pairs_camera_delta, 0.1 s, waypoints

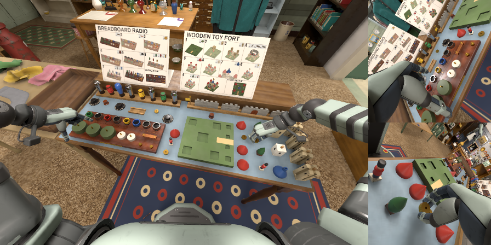R 342 82 660, 0 60 80, -100 3 -3, 18, tips 12 24 104, 20 54 105, 6 54 105, -9 34 51. L -381 23 508, 0 59 81, -52 69 -51, 61, tips 12 11 103, 13 -89 104, 5 -36 62, -9 -34 55. Base. Camera 1397, 0 -59 -80

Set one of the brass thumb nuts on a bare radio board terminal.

R: position x=-17 y=+0 z=-42 rotation rx=-0.1 ry=-0.1 rz=-1.1 grip=-15 thumb thumb_x=+2 thumb_y=+14 thumb_z=-4 index index_x=-1 index_y=-6 index_z=-2 middle middle_x=-1 middle_y=-6 middle_z=-3 ring ring_x=+0 ring_y=+1 ring_z=-2 | L: position x=+0 y=+0 z=-1 rotation rx=+0.1 ry=+0.5 rz=+0.3 grip=+1 thumb thumb_x=+0 thumb_y=+0 thumb_z=+0 index index_x=+0 index_y=-1 index_z=+0 middle middle_x=+0 middle_y=+0 middle_z=+0 ring ring_x=+0 ring_y=+0 ring_z=+0
